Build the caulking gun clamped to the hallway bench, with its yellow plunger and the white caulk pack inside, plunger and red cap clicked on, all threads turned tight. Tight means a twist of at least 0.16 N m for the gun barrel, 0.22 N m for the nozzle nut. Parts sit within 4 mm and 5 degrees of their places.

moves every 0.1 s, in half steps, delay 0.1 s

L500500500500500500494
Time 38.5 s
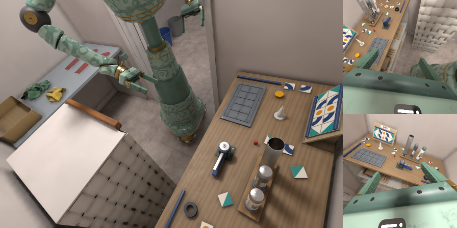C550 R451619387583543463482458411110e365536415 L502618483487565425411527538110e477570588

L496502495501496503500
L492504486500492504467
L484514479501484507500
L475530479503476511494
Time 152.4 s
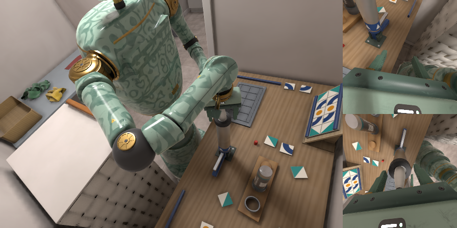C550 R515631340500600500400500498073e463575290 L498677379475566429405500533068e495641489

R500498500500392500500
R500498500500392500500
R500500500500390500500
R500500500499390502500
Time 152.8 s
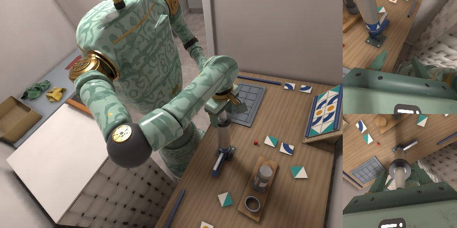C550 R516631339500600500432500426073e463569290 L498677379475566429405500533068e495641489

R500498500499390502500
R499498502500392500500
R499498502500392500500
R500498500500390500500
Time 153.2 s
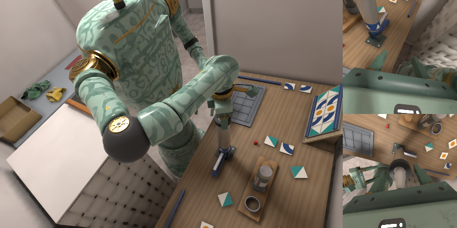C550 R516631340500600499506499400073e464564291 L498677379475566429405500533068e495641489

R500498500500388500500
R500500500502390501500
R500498500501392503500
R500498500500390500500
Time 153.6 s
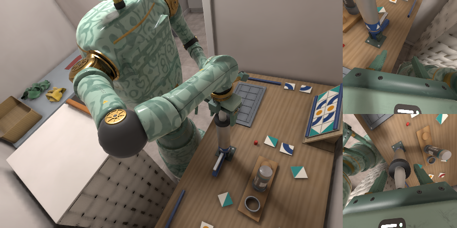C550 R516631340500600500576500435073e464560292 L498677379475566429405500533068e495641489

R500498500500390500500
R497500501500390500500
R500498500500390500500
R500498500499398502500
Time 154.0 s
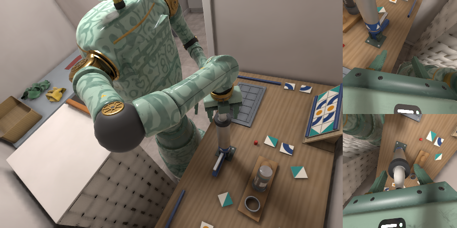C550 R516631340500600500599500510073e465556293 L498677379475566429405500533068e495641489

R500498500500420500500
R499500502500446500474
hold
R502498501500496500500
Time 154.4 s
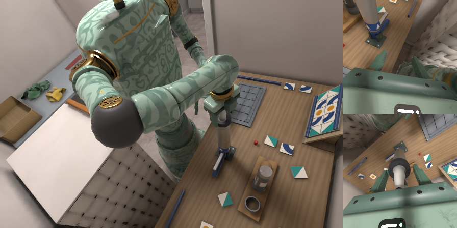C550 R515631339500600500577500563059e465554293 L498677379475566429405500533068e495641489

R502498501500504500500
hold
hold
R502498501500518500500
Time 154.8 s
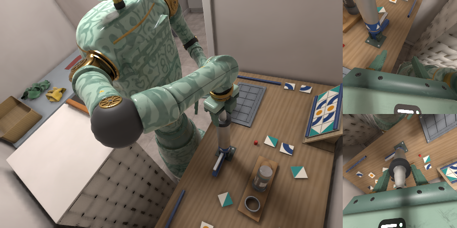C550 R515631339500600500576500565059e465554293 L498677379475566429405500533068e495641489

R502498501500538500500
R502498501500568500500
R502500501500590500500
R502500501500604500500
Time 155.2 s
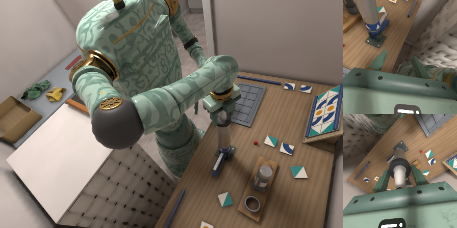C550 R515631339500600500590500543059e465555293 L498677379475566429405500533068e495641489

R502500501500608500500
R502500501501610498500
R502500501499610497500
R502500501498612499500
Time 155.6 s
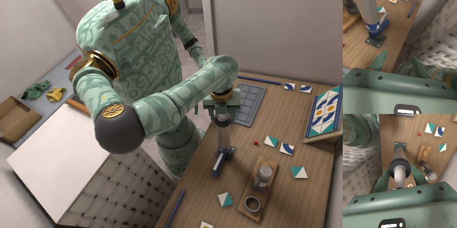C550 R515631339500600500595500469059e464558292 L498677379475566429405500533068e495641489

R503500502499610497500
R503500502499608497500
R503500502499610497500
R503500499499610497500
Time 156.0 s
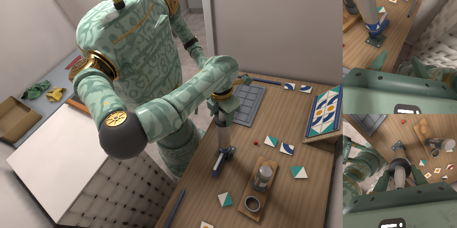C550 R515631340499600500545500411059e464562291 L498677379475566429405500533068e495641489

R503500499499602497500
R503500499498580499500
R503500499498554499500
R503500499498534499500
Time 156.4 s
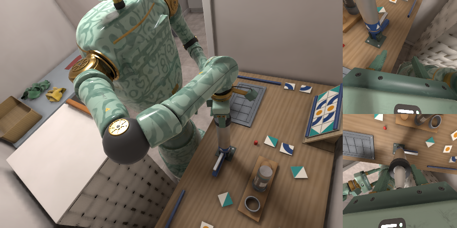C550 R515632340500600500479500402059e464566291 L498677379475566429405500533068e495641489

hold
hold
hold
R499498502500504500520
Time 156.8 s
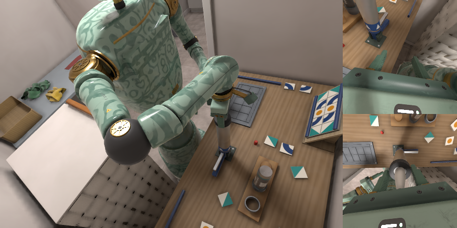C550 R516632339500600500467500406059e464567291 L498677379475566429405500533068e495641489

R499496502
hold
hold
hold
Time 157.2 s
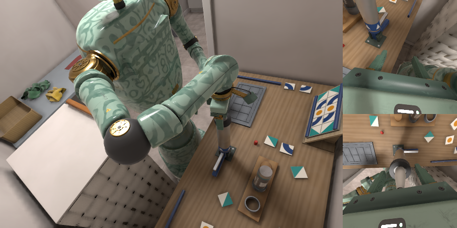C550 R516631340500600500465500406079e464567291 L498677379475566429405500533068e495641489

hold
hold
R497488501 L512502495500496500500
R499472502500498500500 L527508485497492501496
R500450500500494500500 L550516473495486501500
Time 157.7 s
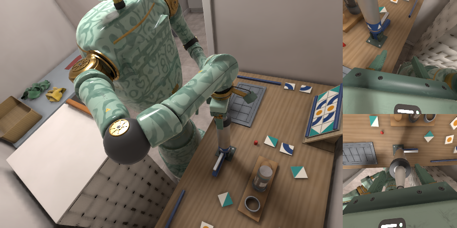C550 R515630340500600500465500406079e464566291 L500677379477565428405500531068e495641488

R500434500500492500500 L572522463495478501492
R500426500500492500500 L588526456495474501500
R500424500500492500500 L594528452493472501492
R499422493501492498500 L598530453493472501500
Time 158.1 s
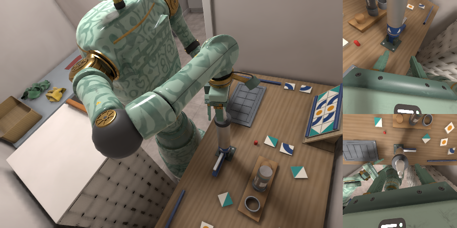C550 R516616339501600499470500405079e463559291 L516682370487562423401500516049e496643481

R499428481499492495500 L598530453493470501496
R501448450496492484500 L597530452491470500500
R502472420493492473497 L594530452492472498500
R500484403492494466500 L591528453492472498500
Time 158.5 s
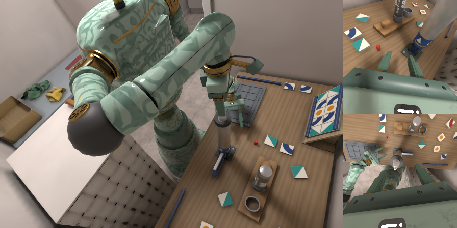C550 R516603332509600498476500403076e457551289 L536689360503557418400499495045e499645469

R499488401490494465500 L582524457494474499500
R501488402490494465500 L562518471497480498500
R502488404492492466496 L539510483498488499500
R502488404493492464500 L518504492498494499500
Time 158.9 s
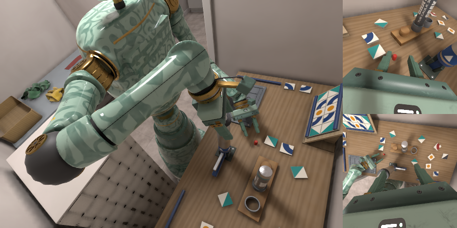C550 R517601312535594493481500402071e438555280 L552694353517554417402500480045e503644456

R500488403493494464500
R500488403493494464500
R500488403495494465500
R501488409497494466500 L500500500
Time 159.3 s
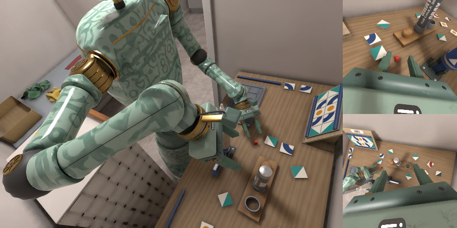C550 R517598291558581492486500401072e418562277 L553694352518553417402500478045e503643454

R499488417496494468500
R498490439495496476500
R499494461497498485500
R501496482
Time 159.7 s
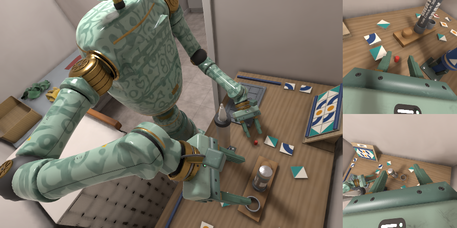C550 R517596276573568492490499400072e405567278 L553694352518553417402500478045e503643454

R501498494499500497500
hold
hold
hold
hold
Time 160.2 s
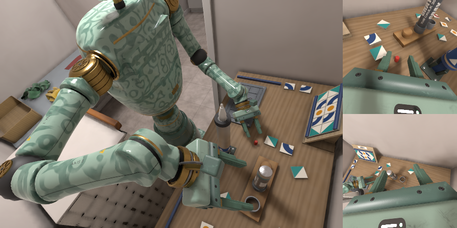C550 R517596274575566492490499400072e404568278 L553694352518553417402500478045e503643454

R501500503
hold
hold
R499500502
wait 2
L503508495
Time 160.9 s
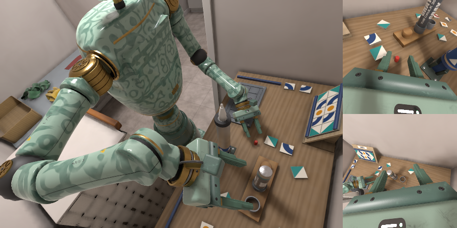C550 R517596275575566492490499400072e404568278 L553694352518553417402500478045e503643454

L507520488
L507536479
L508544477
L507538479
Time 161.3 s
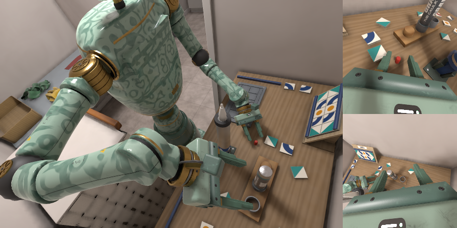C550 R517596275575566492490499400072e404568278 L554700348518553417402500478045e505642449

L504528484500500500460
L500516491500500500460
L499508497501500498466
L500504500
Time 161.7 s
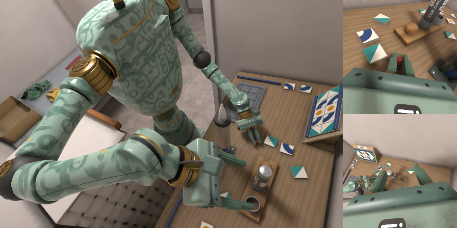C550 R517596275575566492490499400072e404568278 L555705346518553417402499478015e507639441

hold
L500504500502500501500
hold
hold
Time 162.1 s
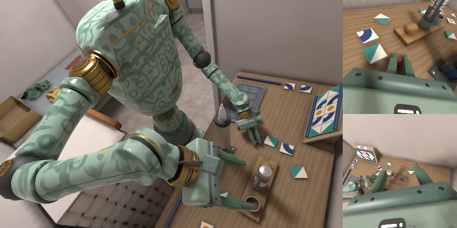C550 R517596275575566492490499400072e404568278 L555705345518553417402500478015e507639440

L499504502
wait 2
L499492506
L497476510
L493448512500504500500e509508553
L485424514500510500500
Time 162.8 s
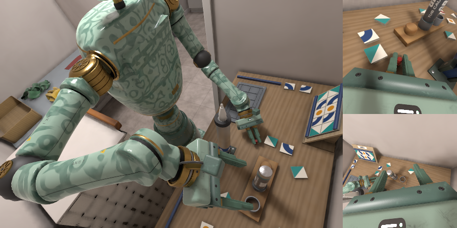C550 R517596274575566492490499400072e404568278 L555703346518554418402500478015e507640444

L476410509500520500500
L468400503498528499500
L463396497497534501500
L461392496499538502500
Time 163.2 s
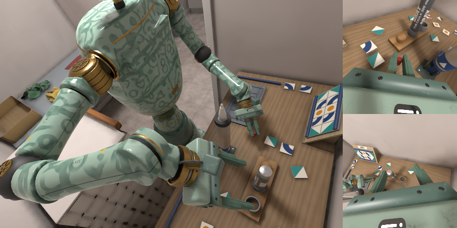C550 R517596275575566492490499400072e404568278 L551685348509554416400501490015e510640455

L461392496500538500500
L461394496500538500500
L459392495500540500500
L459394495500540500500
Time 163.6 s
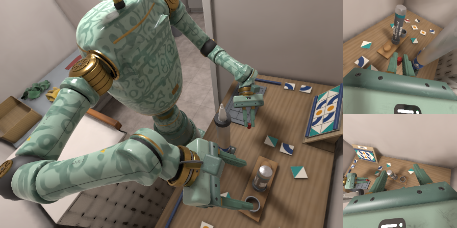C550 R517596275575566492490499400072e404568278 L543663347487554417401501516015e520635458

L461394496500540500500
L461392496499540502500
L461390496499540502500
L461390496500538500500
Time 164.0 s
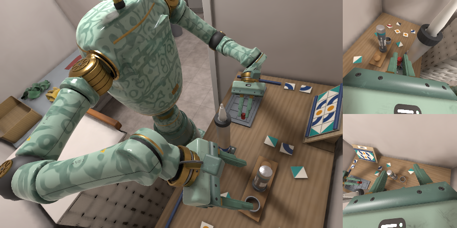C550 R517596275575566492490499400072e404568278 L535641346465554423409500542015e531626455

L460392498500538500500
L460392498500540500500
L463398497499538502500
L467410497499532502500
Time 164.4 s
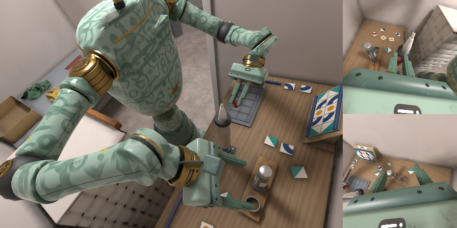C550 R517596275575566492490499400072e404568278 L527619345446554436424500565015e541613447

L476434498500524500500e512458463
L486458501500514500500
L493478501
L497492501500502500500
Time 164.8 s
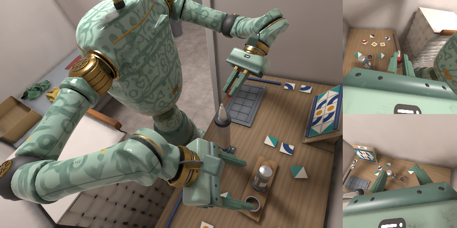C550 R517596274575566492490499400072e404568278 L522605345435554446436500577015e544603439

hold
hold
hold
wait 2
L492500493
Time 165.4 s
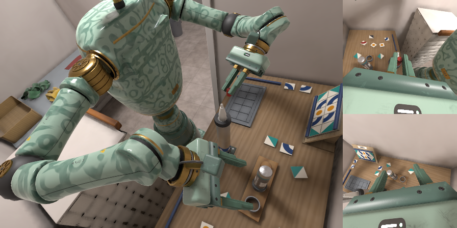C550 R517596275575566492490499400072e404568278 L522604345434554447437500578015e544603439

L484500484
L470500471
L464500466
L471508474
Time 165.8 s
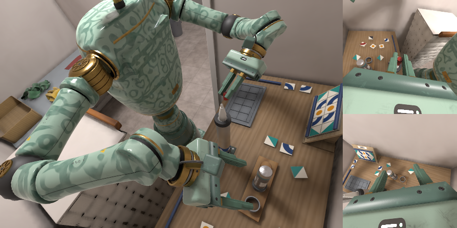C550 R517596275575566492490499400072e404568278 L517604340434554447437500578015e543603436

L486516488
L495518497
L500514500
L500508500
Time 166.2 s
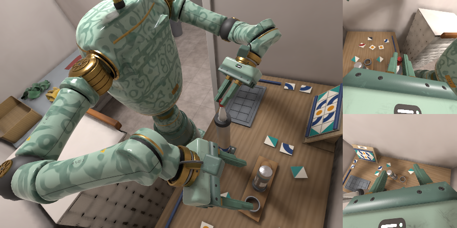C550 R517596275575566492490499400072e404568278 L515607338434554447437500578015e541604433

hold
hold
hold
L500504500
L500508500
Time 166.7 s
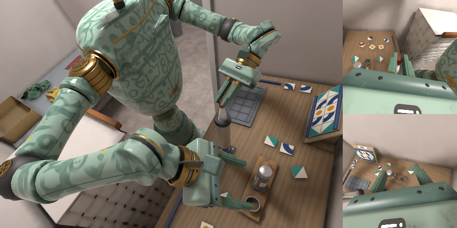C550 R517596275575566492490499400072e404568278 L515608338434554447437500578015e541605433

L500514500
L500516500
L500516500
L500524500
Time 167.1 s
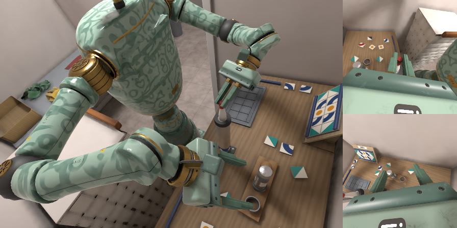C550 R517596275575566492490499400072e404568278 L515609338434553447437500578015e541606433

L500530500
L500532500
hold
L501500498500500500500
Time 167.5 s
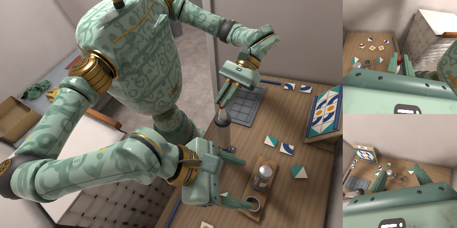C550 R517596275575566492490499400072e404567278 L515610338434551445437501578015e540607434

hold
hold
hold
hold
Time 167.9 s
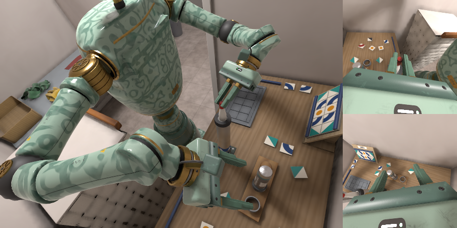C550 R517596275575566492490499400072e404568278 L515610338433551446437501578015e540607434

L501498498
L500498496
L500496496
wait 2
L502498497498500499523
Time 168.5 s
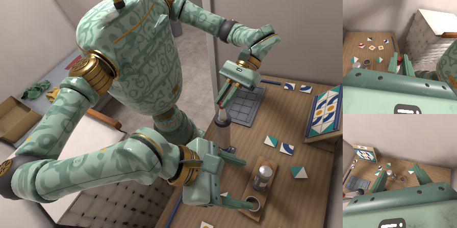C550 R517596275575566492490499400072e404568278 L515610338433552446437500578015e540607434

L502500497
hold
hold
hold
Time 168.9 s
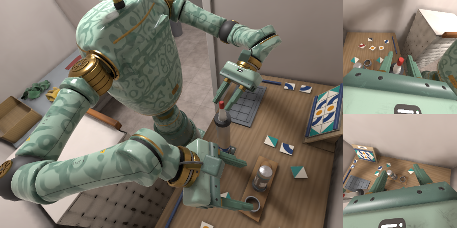C550 R517596274575566492490499400072e404568278 L515610337433551446437501578038e540607433

hold
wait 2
L505494507
L513486514
L527472522
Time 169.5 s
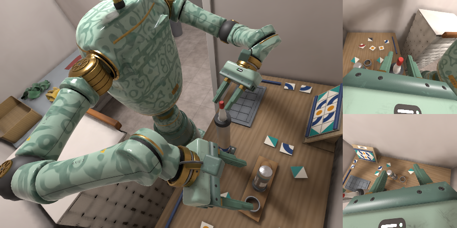C550 R517596274575566492490499400072e404568278 L515610337434551446437501578038e541606434

L536462530502498501500
L542446535
L542436535
L538432533
